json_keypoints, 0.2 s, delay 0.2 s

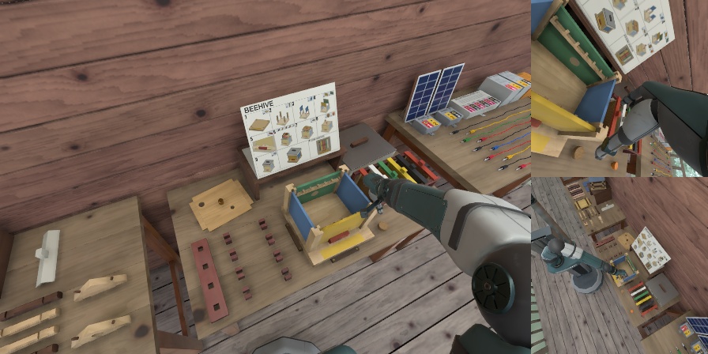R 442 508 226, 35 -7 -93, 20 98 0, 64, tips 15 -7 125, 15 101 125, 6 43 74. Base. Head 70 53. Camera -35 243 873, 21 57 -80, 94 -35 0
{"arm": {"points": [399.6, 516.2, 337.9, 433.3, 467.0, 225.6, 449.9, 549.7, 226.0], "thumb": [15.3, -7.2, 124.5], "index": [15.0, 100.8, 125.3], "middle": [5.9, 43.4, 73.8]}, "base": [0.0, 0.0, 0.000], "head": [1.217, 0.919]}

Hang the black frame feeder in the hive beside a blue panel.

{"arm": {"points": [400.0, 516.2, 337.8, 433.6, 467.1, 225.4, 450.2, 549.5, 225.8], "thumb": [15.5, -6.5, 125.0], "index": [15.0, 100.0, 126.0], "middle": [6.0, 43.4, 73.3]}, "base": [118.5, 1.7, 0.031]}
